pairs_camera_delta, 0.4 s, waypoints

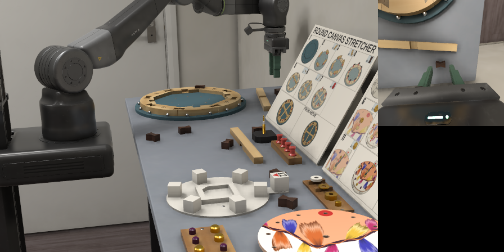R 286 -178 2098, 4 96 27, -13 -26 96, 42. Base. Camera 488, -5 -96 -27

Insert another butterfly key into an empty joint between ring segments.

position x=+11 y=+28 z=+7 rotation rx=+0.4 ry=+2.7 rz=+0.3 | base forward=+0 left=+0 turn_left=+0.0
